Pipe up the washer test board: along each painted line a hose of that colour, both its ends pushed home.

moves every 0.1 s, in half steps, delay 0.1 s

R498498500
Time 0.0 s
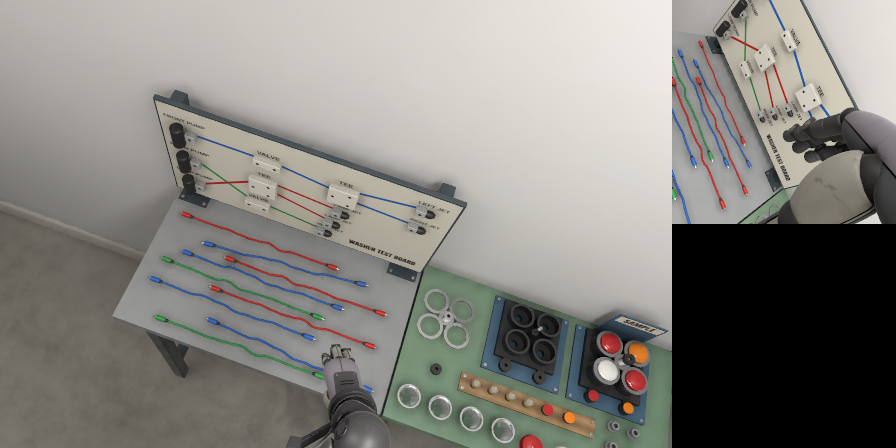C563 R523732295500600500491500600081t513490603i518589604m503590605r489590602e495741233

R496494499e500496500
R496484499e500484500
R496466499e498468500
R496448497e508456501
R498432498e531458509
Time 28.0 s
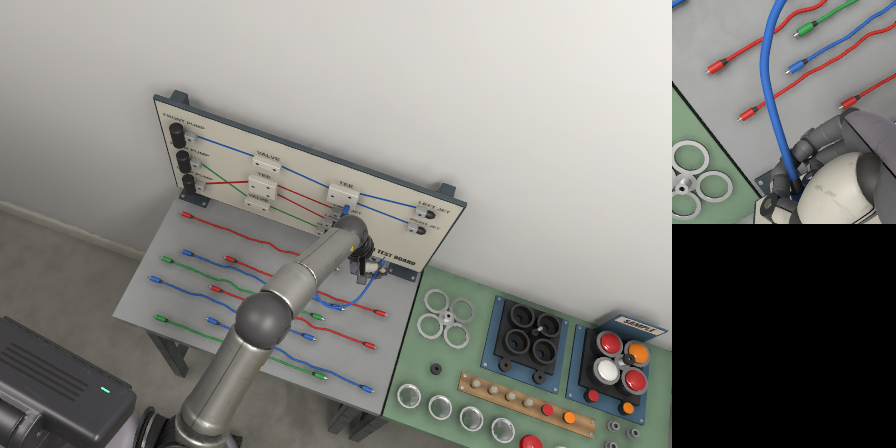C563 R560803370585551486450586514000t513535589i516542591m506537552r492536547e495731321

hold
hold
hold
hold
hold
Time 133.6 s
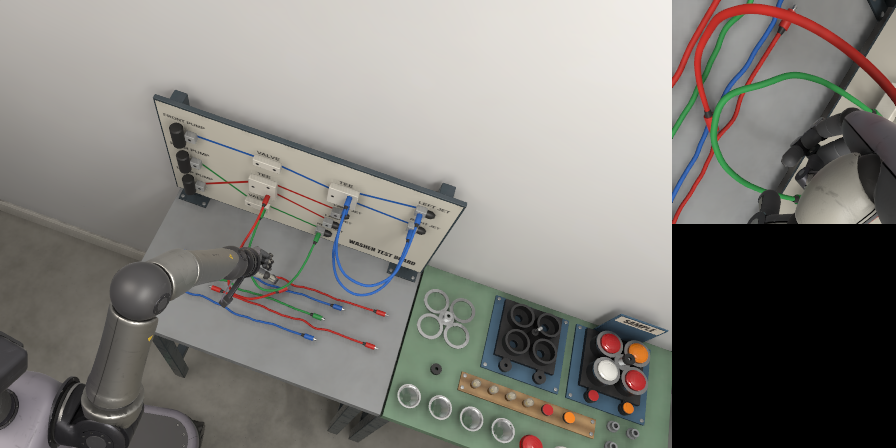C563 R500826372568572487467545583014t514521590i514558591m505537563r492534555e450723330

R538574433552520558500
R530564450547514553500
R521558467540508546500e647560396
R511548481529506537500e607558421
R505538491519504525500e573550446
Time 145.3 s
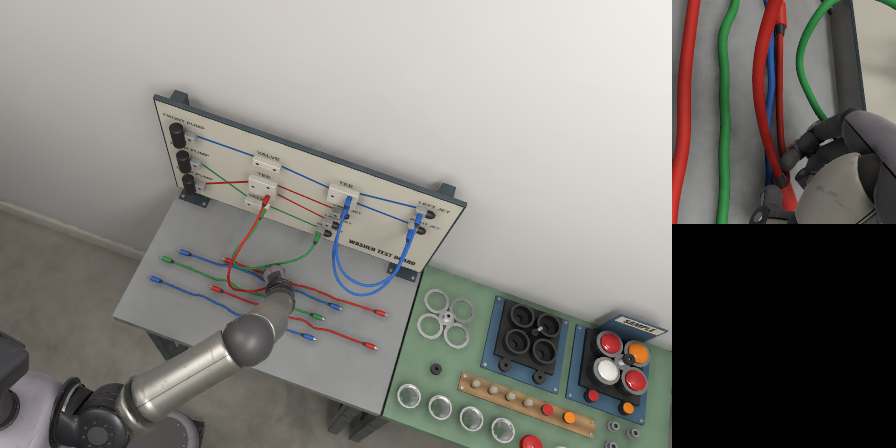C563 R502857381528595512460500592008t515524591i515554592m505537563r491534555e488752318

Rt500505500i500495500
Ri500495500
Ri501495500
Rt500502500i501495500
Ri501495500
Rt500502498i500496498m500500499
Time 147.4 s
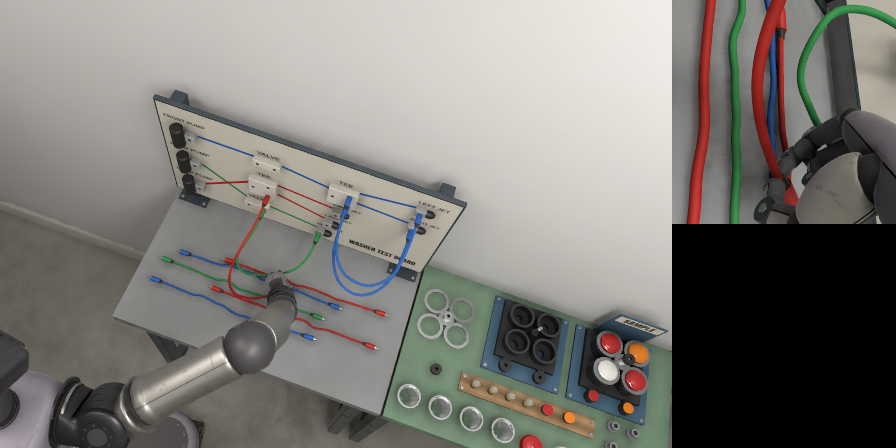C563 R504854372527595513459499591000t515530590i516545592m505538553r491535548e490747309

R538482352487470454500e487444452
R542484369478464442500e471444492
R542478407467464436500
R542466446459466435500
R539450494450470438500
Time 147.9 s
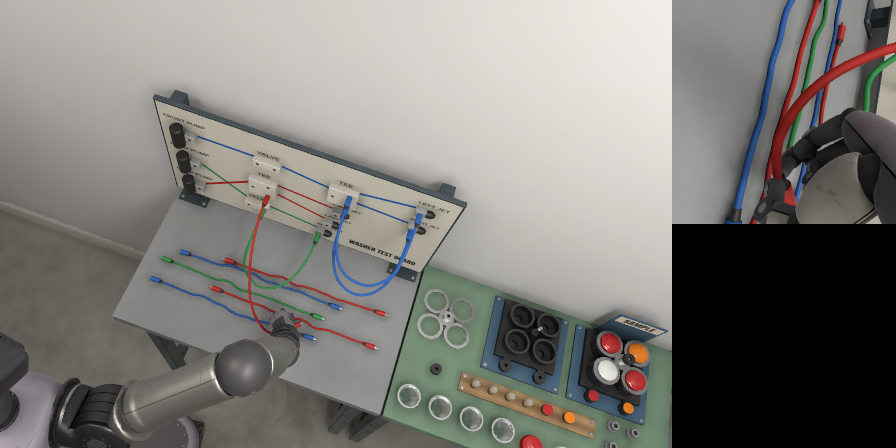C563 R513849348554584512445524580000t515530591i516545592m505538553r491536548e484735307

R535436536444472443500
R529424577439474447500
R529416607441474451500t501511494i502489493r500501499
R531410630446472456500t500507496i501493496e493500509
R536408643455468463500t500508496i501492496e525520496
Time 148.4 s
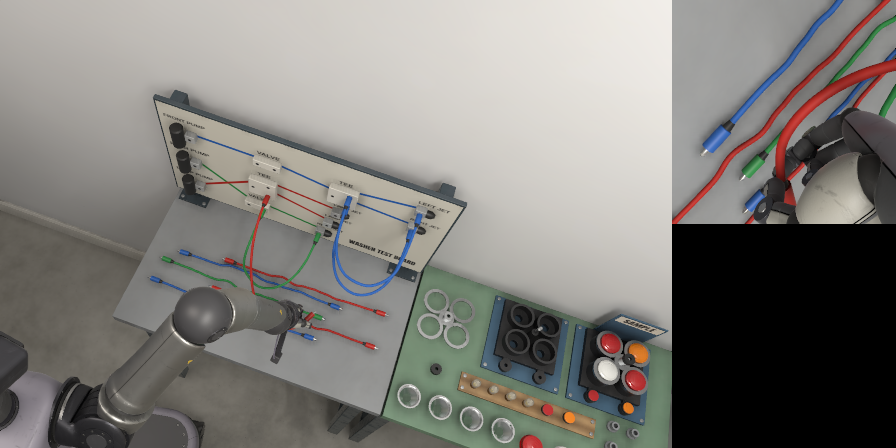C563 R521836357580560498449569552000t515530591i516545592m505538553r491536547e470729322

R539412647466462473500t501510495i502491495e536538503
R535424647473460478500t501511494i502490493e532550519
R521444634479460481500t501513493i502488492e515554539
R507464618483466481500t502514492i503487491
R497480589487474482500t501515492i502486491
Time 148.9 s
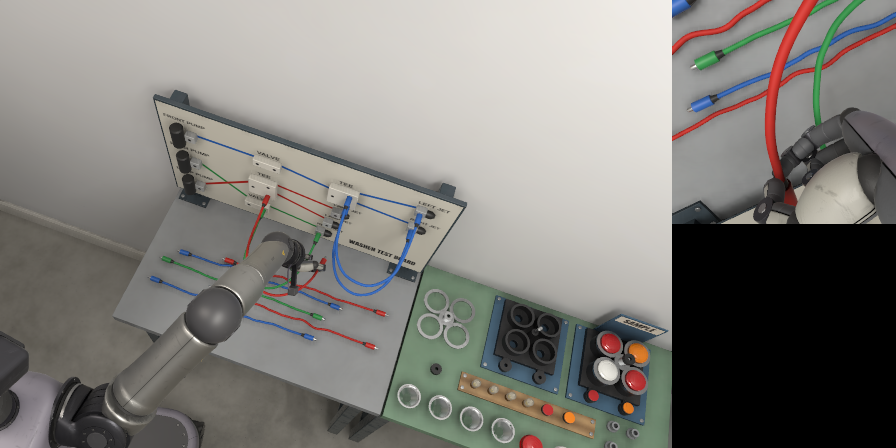C563 R528822385589545507454586523000t515530590i517545592m505538553r491537547e474738326

R493490562490482484500
R493494535494490489500
hold
hold
hold
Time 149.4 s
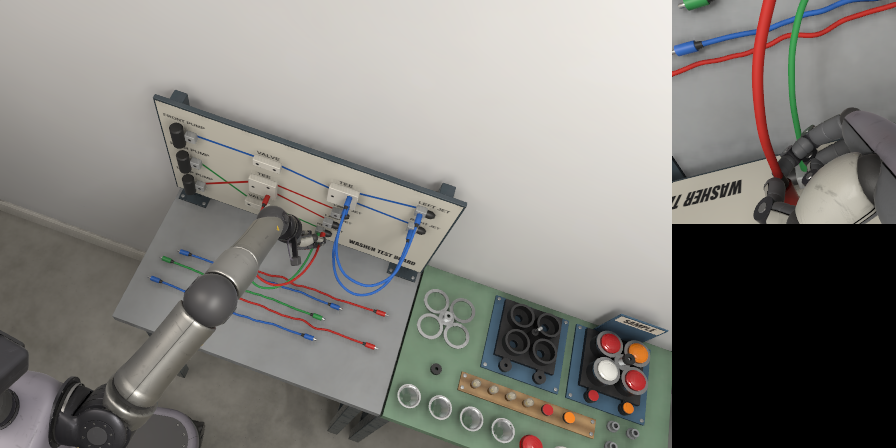C563 R527820396591539514460591513000t515530590i516545592m505538553r491537547e472741332

hold
hold
hold
hold
R497498495
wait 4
R499498506504508501500
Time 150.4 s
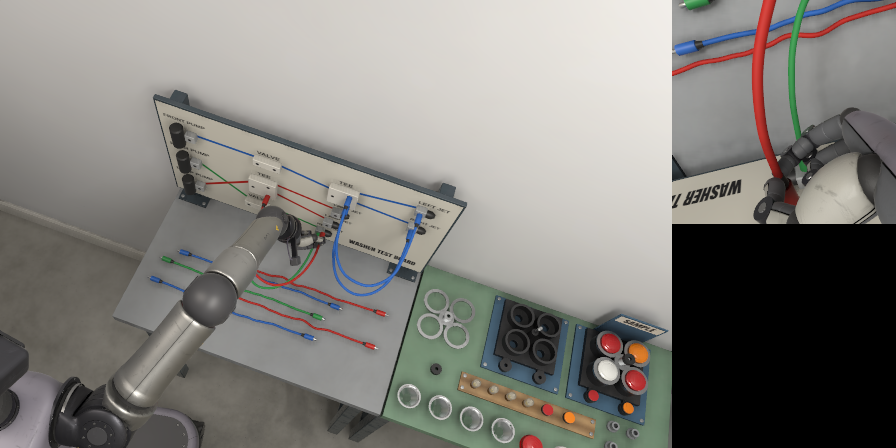C563 R527820395591538514460591513000t515530590i516545592m505538553r491537547e472741332

R502500512506514503500
R504500517
R504498517504508501500
R504498515502504500500
R502498512
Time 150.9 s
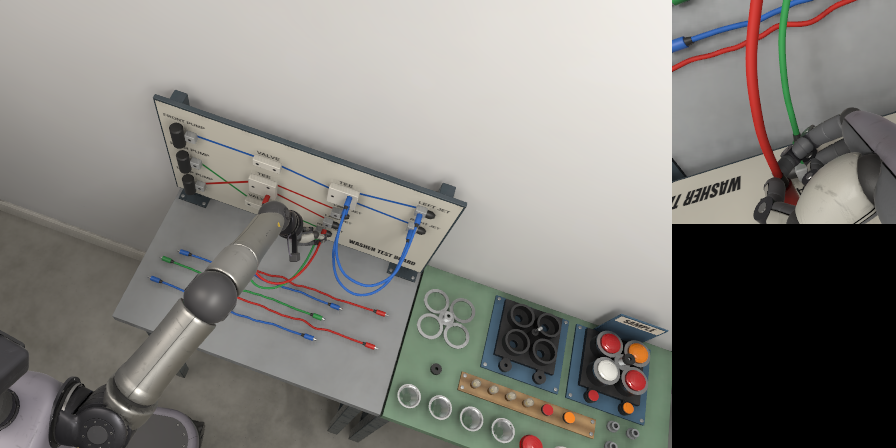C563 R528820398592539509460590518000t515530590i516545592m505538553r491537547e471744334

R501498510
R501498510
R500498512
R500498512
R500498512
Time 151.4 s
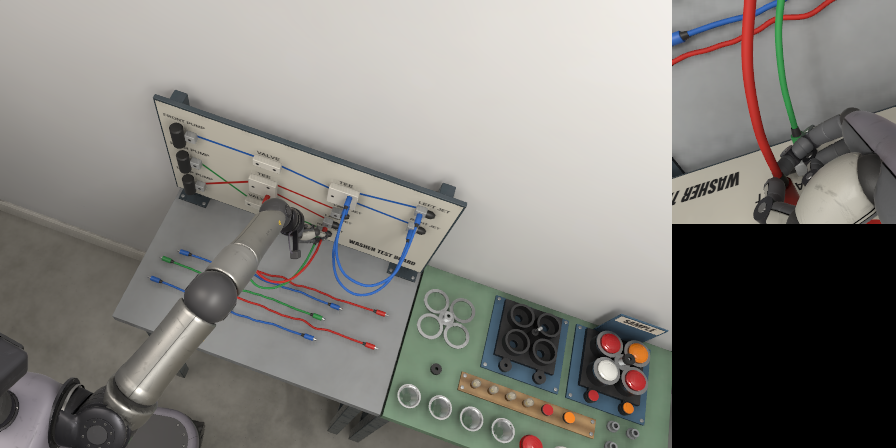C563 R528820399592539509460590518000t515530590i516545592m505538553r491537547e471746335

hold
hold
hold
hold
R502498516
R502498525
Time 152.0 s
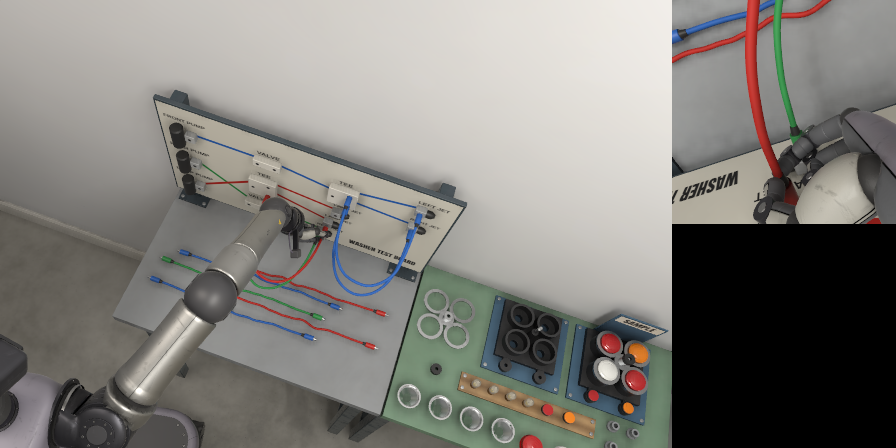C563 R529820400592539509460590518000t515530590i516545592m505538553r491537547e471747335

R505498533
R504498539
R504498539
R502500531
R497498518
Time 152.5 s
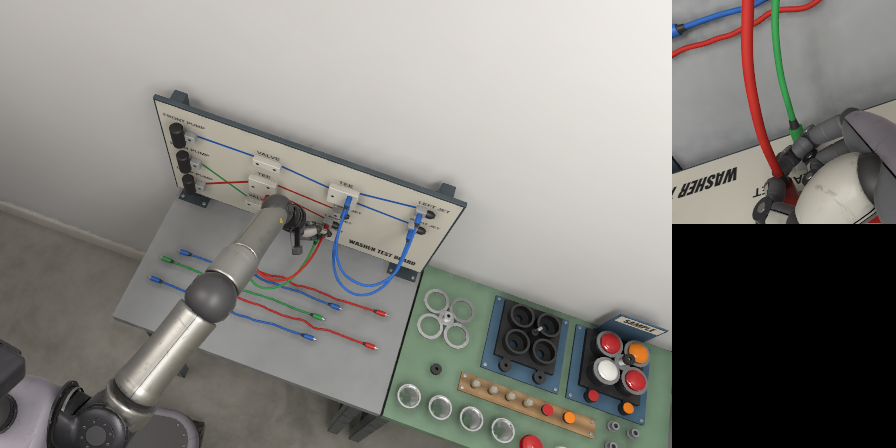C563 R529820401592539508460590518000t516530590i517545591m505538553r491537547e471751337

R495498505
R494496497
R493496491
R493496491
hold
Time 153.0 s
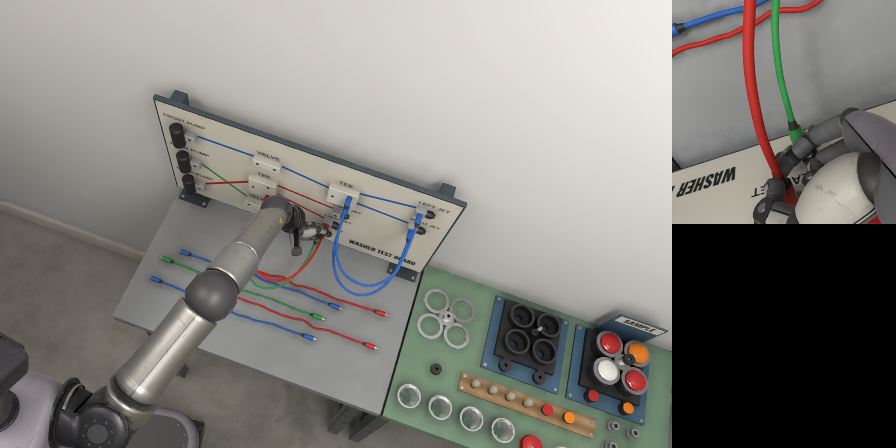C563 R529820401592539509460590518000t515530590i516545592m505538553r491537547e471747336

hold
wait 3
Rt501511494i502491493m500500502r500499502
Rt500502498i500501498m500500505r500499504
Rt500496500i499508500m500498506r500497506
Rt500495500i499509500m500499507r500499505
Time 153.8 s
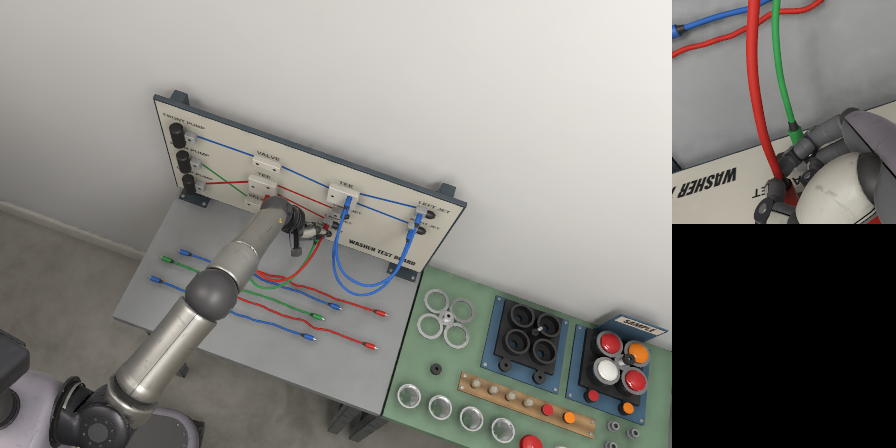C563 R529820400592539509460590518001t514529590i516548591m505537557r491535550e471746335

Rt500495500i499508500r500499505
R498498498i500503500m500500504
Rt500499500
Ri500499500m500500501
hold
hold
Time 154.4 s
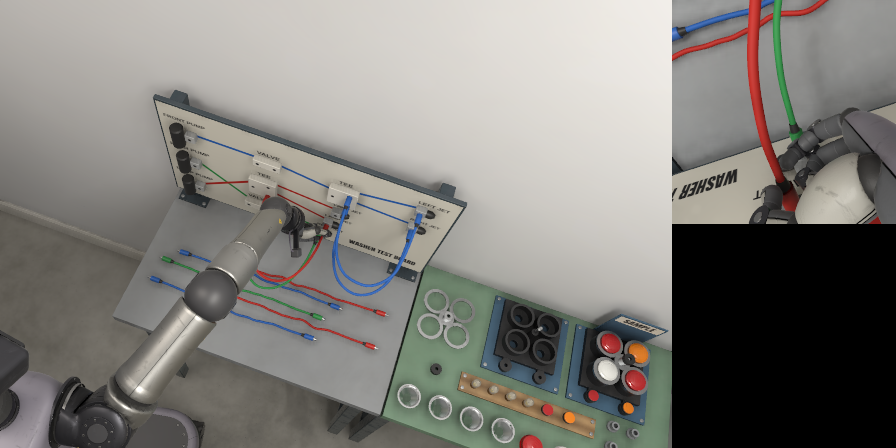C563 R529820400592539509460590518008t515525590i515554592m505536562r491534555e471746335

R488492500t499496500i499504500
R477488503
R471484506t500497500
R471482504
R485474494504500503500
R502462476507504507500
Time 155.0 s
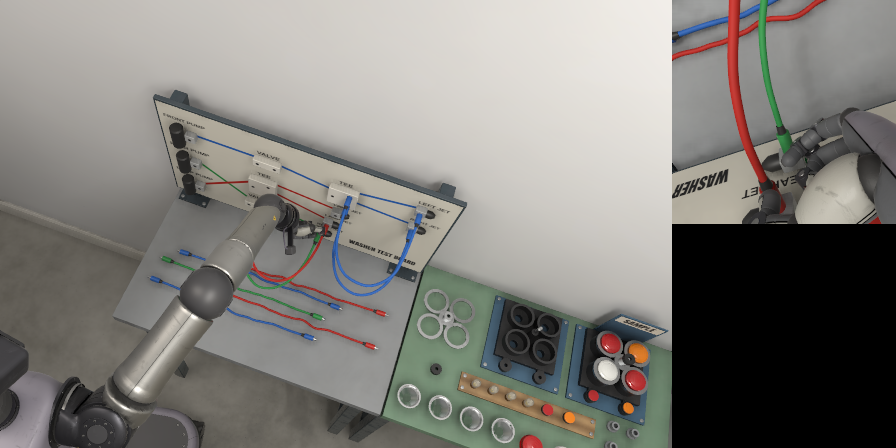C563 R525818401592539509460590518013t514521590i514558592m505536562r491534555e469743335

R508440445518516513500
R503426411527532520500
R492434388539548524500
R484458374543558526500e506418388
R490502373546564529500
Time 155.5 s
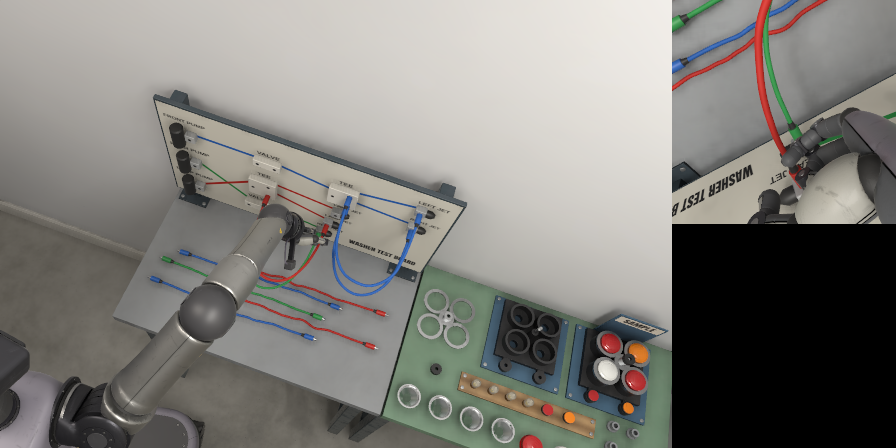C563 R525807385587549499456579543013t514521590i514558592m505536562r491534555e472729319

R506542378546564529500
R529582383548564531500
R549606390550562530500
R566622396552560528500
R579626402553560526500
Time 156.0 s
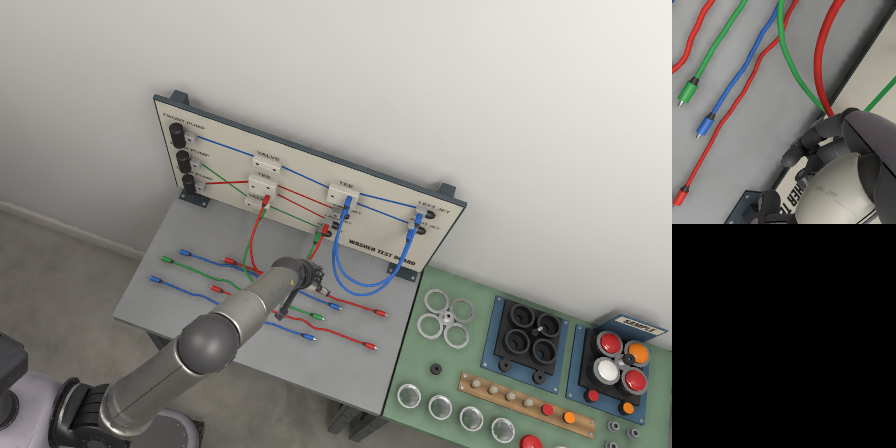C563 R530822363571568484469551581013t514521590i514558592m505536562r491534555e476727309

R592616410554560520500
R601600420555562514500
R603576432553564508500
R597558446550564503500
R577542461542560502500
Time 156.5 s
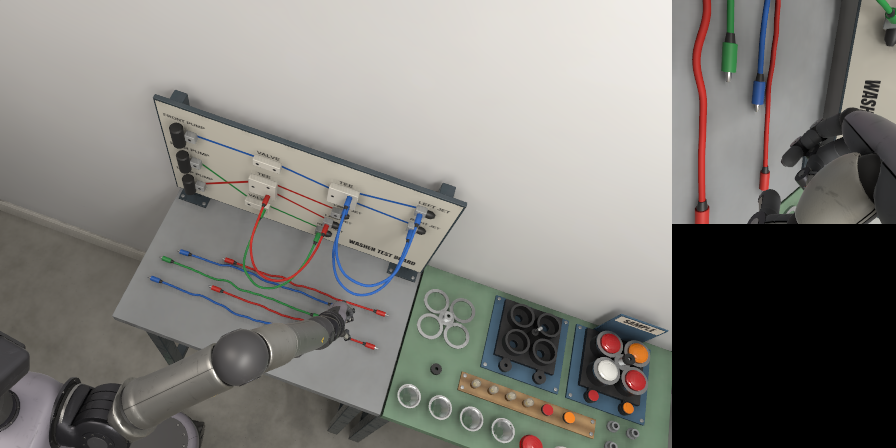C563 R549842348556581485504516599013t514521590i514558592m505536562r491534555e488741307

R556534476532552501500
R532526487522540501500
R517520494516528502500
hold
hold
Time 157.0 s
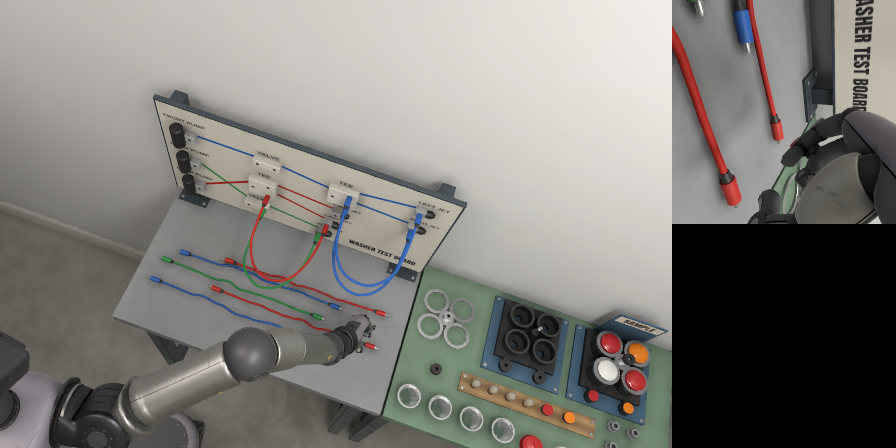C563 R556847345551585484530501595013t514521590i514558592m505536562r491534555e490748311

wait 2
R498498500
hold
R500508500t500501500i500499500
R502524498498502498500t500504499i501496498m500500499r500500499
R506544499t500501500i500499500m500501500r500500501
R508556497t500505499i501496499m500500499r500500499
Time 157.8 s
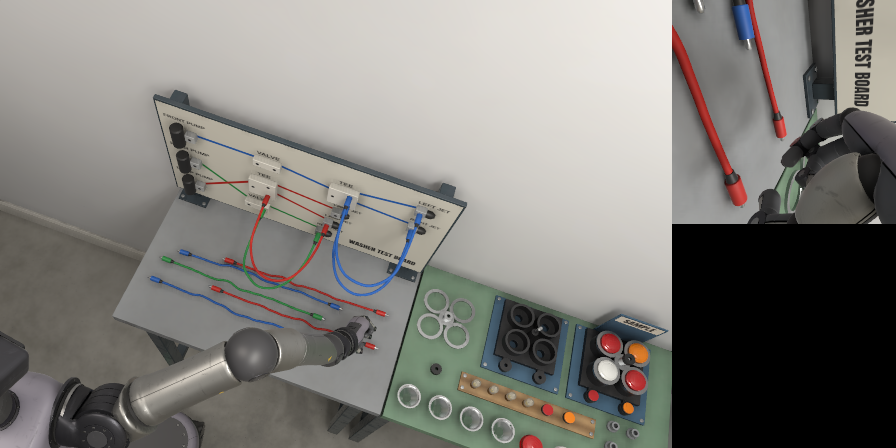C563 R557849344551585483531500595011t514523590i515556591m505536562r491534555e490751312

R507556497t500501501i500498501m500500501r500500501
R505544497500500498500t500501500i500498500m499500500
R503528496t501505498i501494498m500500498r500500498
R500514498t500499500i500499500m500501500r500499500
Rt500503499i500496499m500500499r500500499
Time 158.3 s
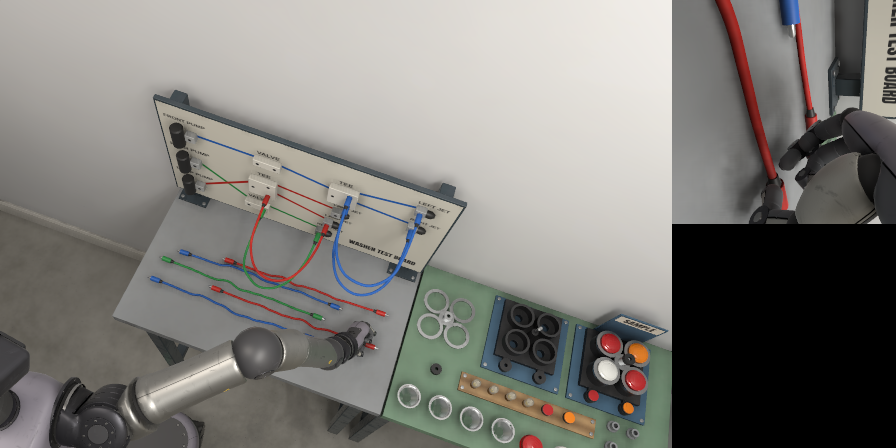C563 R558858344552584483531500595005t515527589i515552590m505536561r491534554e492758314

Rt499498501i499503501m500500502r500500501
Rt500503501i500496501m500500501
Rr500500501
Rt500503501
Rt500503500i500495500
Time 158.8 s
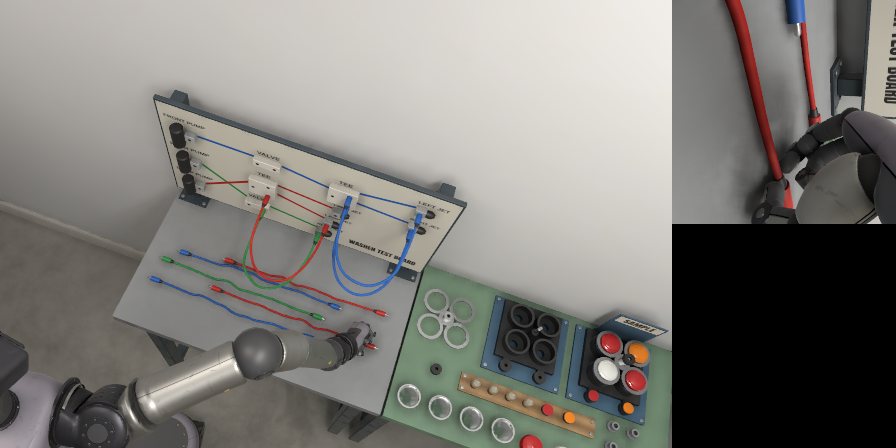C563 R558859344552584483531500595002t515528590i515549591m505537562r491534555e492759314

Rt500504500i501495500
Rt500499500i500499500
Rt501504498i501496498m500500499r500500499
Rt501509495i501492495m500500497r500500497
Rt501512494i502489494
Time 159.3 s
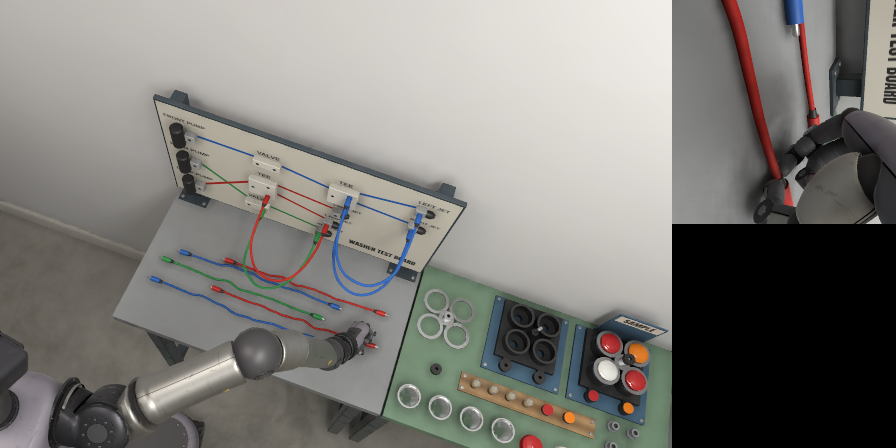C563 R558859344552584483531500595000t515529590i516547592m505537562r491534555e492759313

Rm500500497
Rt501510495m500500497r500500498
Rr500500498
Rm500500497r500500498
Rr500500498
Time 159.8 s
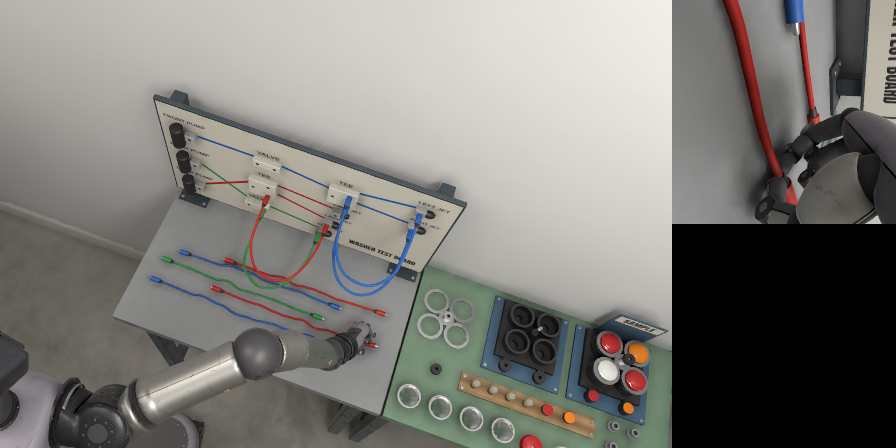C563 R559859344552584483531500595000t515531590i517546591m505537556r491534551e492759313

hold
Rm500500498r500501498
hold
R496494497496500501500t501513493i501488492m500501498r500501498
R495482495491502505500t502513493i502487492
R498454488481498507500m500501499r500501499
R502420476466494509500t501509495i501490495r500501499
R506388460448488507500t501506497i501493497m500500499
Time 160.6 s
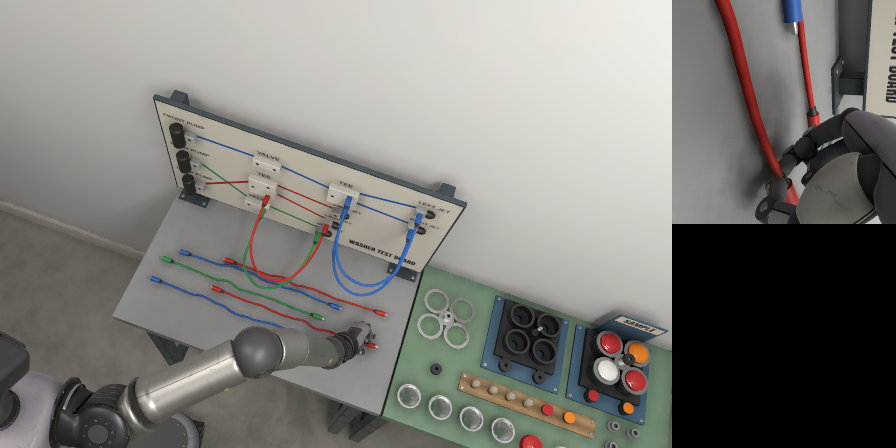C563 R558856343550584479531506595000t514531590i516546591m505538553r491535547e491753313

R508364445435482503500t501507497
R503346436426478497500i501493496
R495334437422476495500t502509496i502491495
R482326445420476492500t502511495i502490494
R468322457423474491500t501512494i501488493
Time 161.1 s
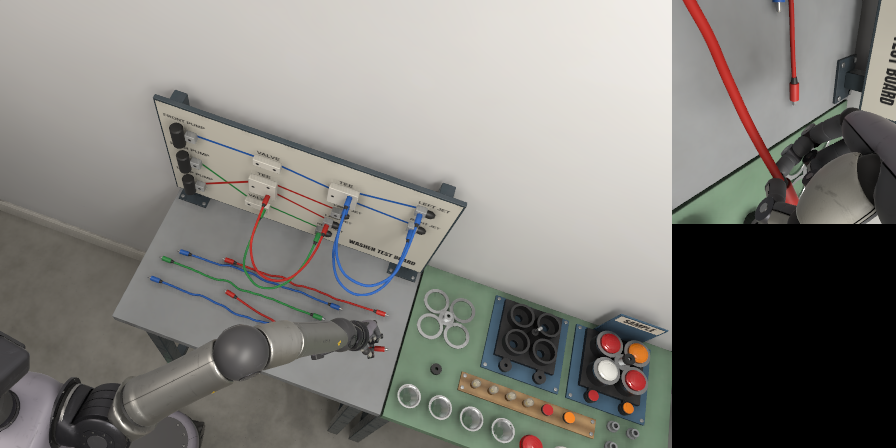C563 R559829332554569452519546587000t515531590i518546592m505538552r491536547e482734309

R457322474425474489500t502513493i501487492
R451322491429472490500t502514492i502486491
R454324513431468486500
R460326537434462482500
R473334563439456477500
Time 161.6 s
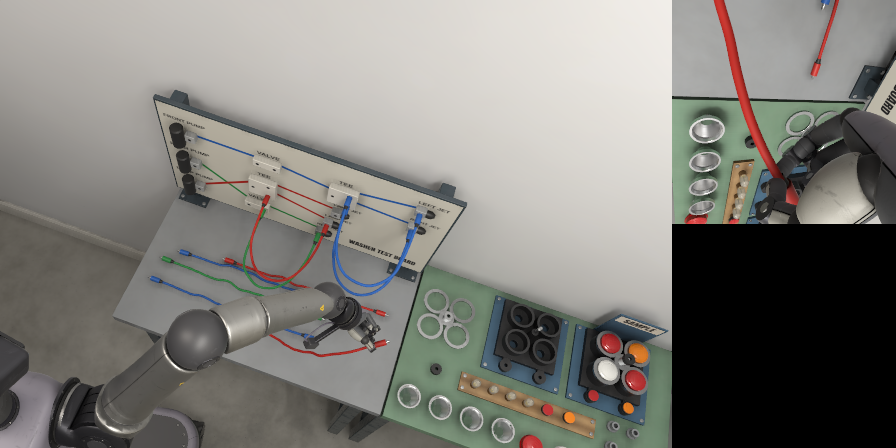C563 R553794329569537438510580559000t514531590i516546592m505538552r491536547e465719311

R487348587446450472500
R498366611454444469500
R505386632463440466500
R497410647472440468500
R477436656482442473500
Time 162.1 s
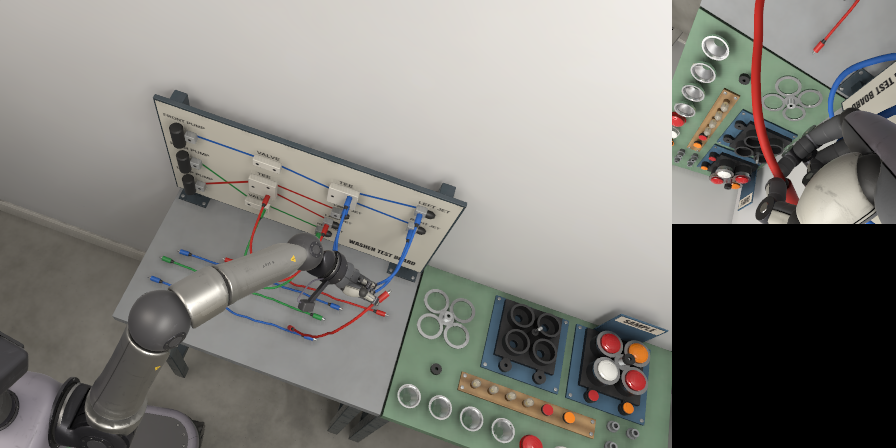C563 R552766348591504459511593534000t514531590i516546592m505538552r491536547e455717318

R445468656490448484500t502511494i502489493
R412500647499458496500t501507497i501493496
R386528629501466508500
R368550612502474516500
R359566594500478526500e472500514
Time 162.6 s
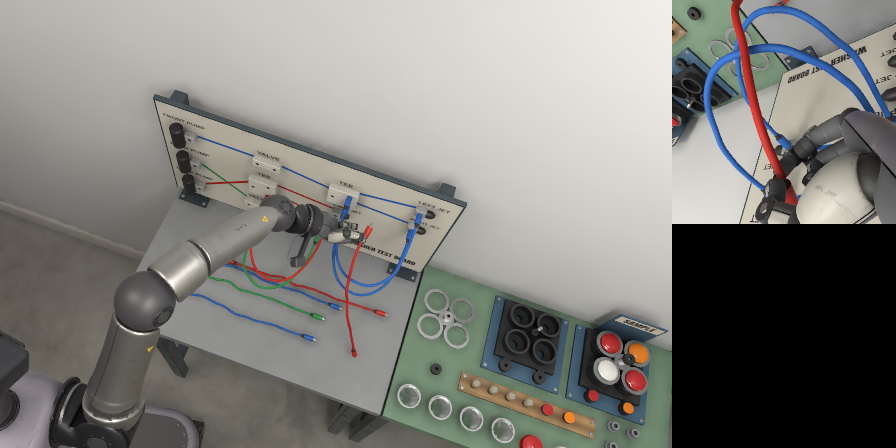C563 R540763377599496489508594532000t514531591i515546592m505538552r491536547e447718325

R355578582497480532500e480500511
R354586571494482538500t501509496i502491495
R355590566490482539500t501510495i502490494
R359594564488480541500t502512494i503488493
R363596563486480542500t502513493i502487492
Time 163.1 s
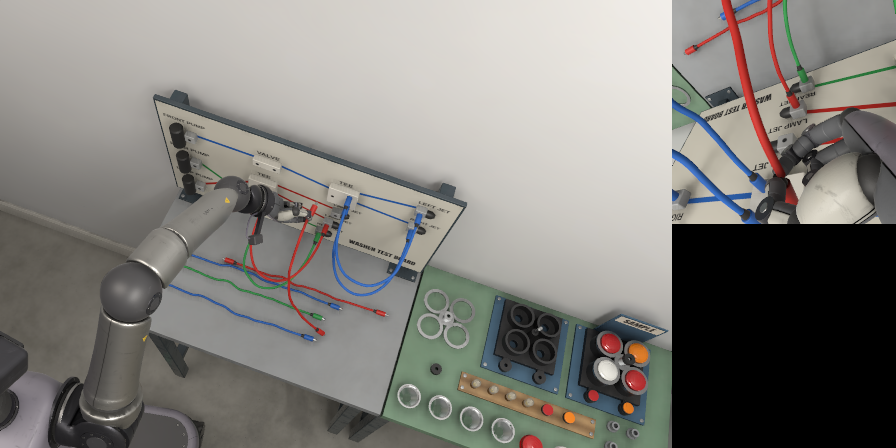C563 R512780393598517501483594529000t515531591i517546592m505538552r491536547e444719328

R378592561486480542500t502514492i502486491
R398582558488480539500t502515491i503485490
R430566550491482531500
R462544541497486522500
R486526528500490514500t502511494i502489493
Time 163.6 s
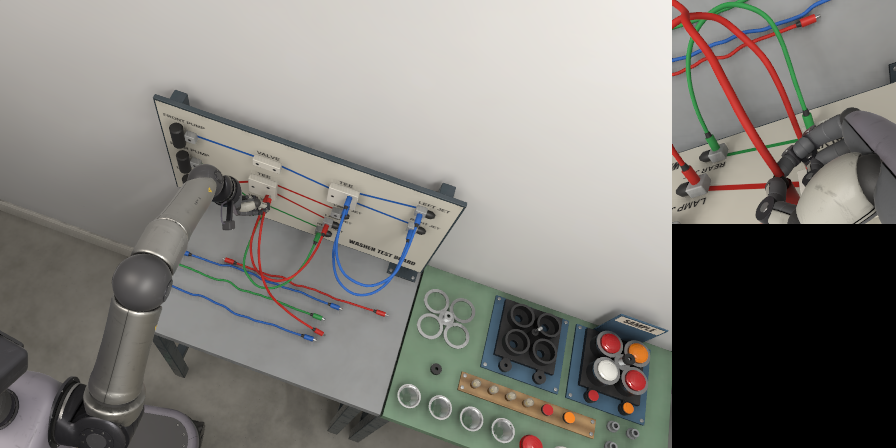C563 R492797405590542511457589517000t514531591i516546592m505538552r491536547e448726334

Rt501507497i501493496
hold
R498498502
Rt501507496
hold
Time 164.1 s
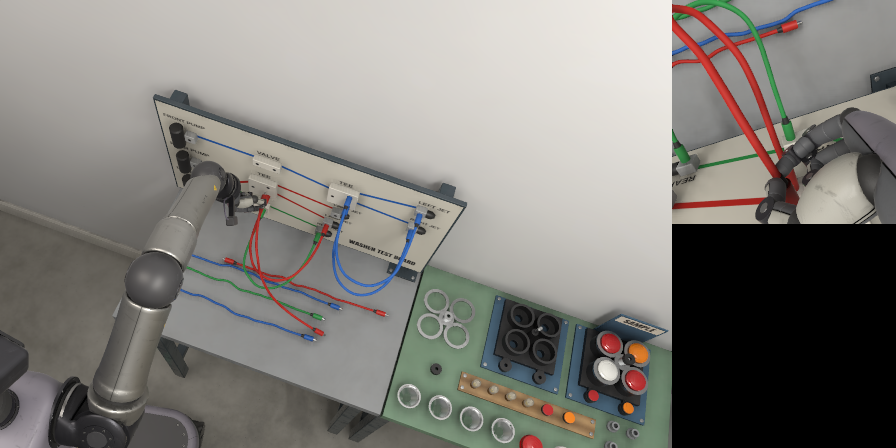C563 R491799408588546514452586516000t514531591i516546592m505538552r491536547e450728335

hold
hold
R501498508500504500500
R502496516500510502500
R501496520
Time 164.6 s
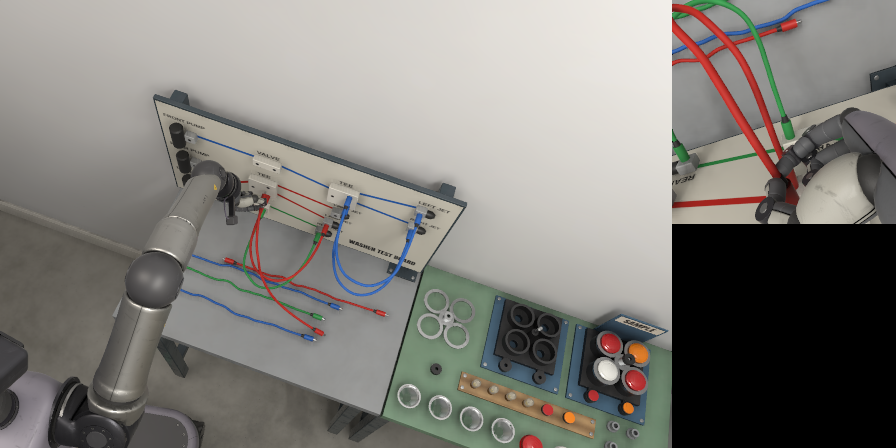C563 R491799409588546513452586517000t514531591i516546592m505538552r491536547e450729336

R501496518
R498496514
R496496512
R496496514t501508496i501492495
R498496516t501510495i501490494
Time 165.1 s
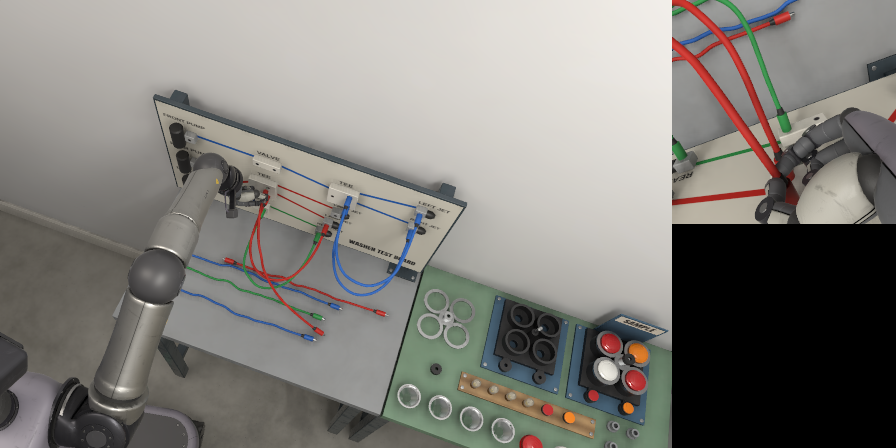C563 R492799411588547510452586518000t514531590i515546592m505538552r491536547e450732338

Rt501511495i502489494
R498498512t501512494i502488493
Rt501514493i499487492
Rt501515491i501486490
hold
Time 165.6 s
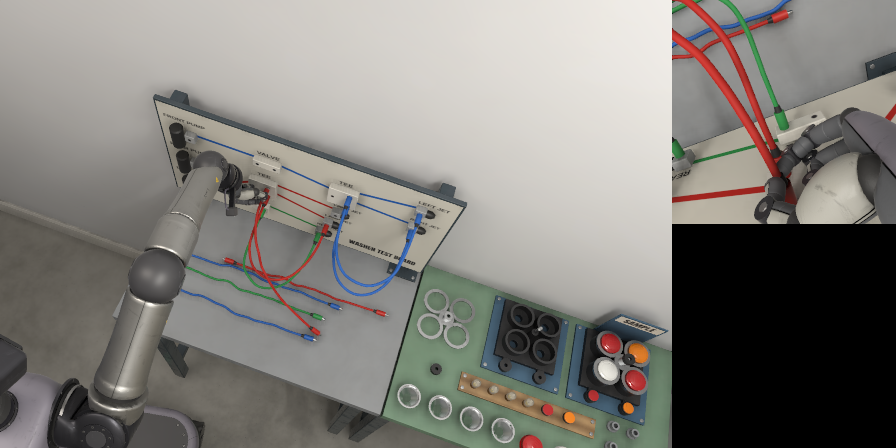C563 R491799412588547510452586518000t515531590i516546592m505538552r491536547e450733339

Ri503486491
Rt502515492
hold
R502498514
R507498523
R509500532
R509500538
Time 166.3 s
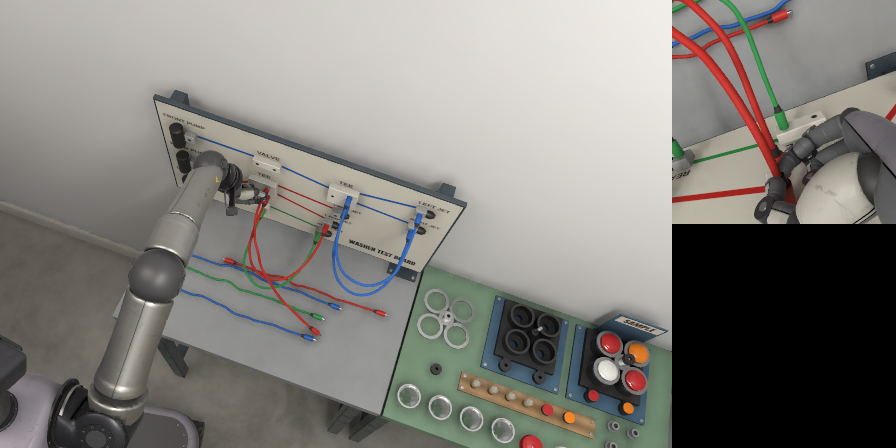C563 R492799412588547510452586518000t515531590i516546591m505538552r491536547e451734340

R509500536
hold
R501498518
R497498506502500498500
R495498495
